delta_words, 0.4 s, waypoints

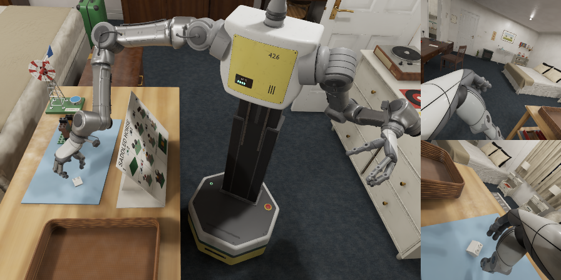R -490 993 748, 1 100 0, -80 0 -60, 49, tips 13 18 134, 26 83 135, 7 83 135, -11 43 71. L 523 707 600, -78 59 -20, -20 6 98, 104, tips 9 10 133, 25 -112 135, 6 -113 135, -11 -113 131. Camera 1066, 5 72 69, 100 -7 0

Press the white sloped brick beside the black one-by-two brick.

R right 5 down 20 near 13 cw 3 close 1t500500500m500499500r500500499 L right 0 tipaway 0t500500500
